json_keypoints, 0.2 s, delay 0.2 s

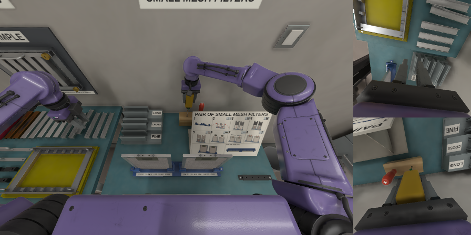R 599 -71 950, -1 0 -100, -2 100 0, 46. L 402 415 1011, 0 0 -100, 100 0 0, 26. Base. Head 0 55. Camera 123 0 1450, 57 0 -82, 0 -100 0
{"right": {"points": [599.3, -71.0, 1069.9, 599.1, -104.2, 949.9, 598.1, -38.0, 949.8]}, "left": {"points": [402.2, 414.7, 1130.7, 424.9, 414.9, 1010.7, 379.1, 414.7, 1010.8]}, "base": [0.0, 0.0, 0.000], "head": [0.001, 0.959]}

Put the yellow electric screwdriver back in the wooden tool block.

{"right": {"points": [599.1, -71.5, 1021.2, 599.0, -99.7, 901.2, 598.1, -43.5, 901.1]}, "left": {"points": [401.7, 415.0, 1130.7, 424.5, 415.1, 1010.7, 378.8, 415.0, 1010.8]}, "base": [-0.2, 0.0, 0.000], "head": [0.000, 0.959]}
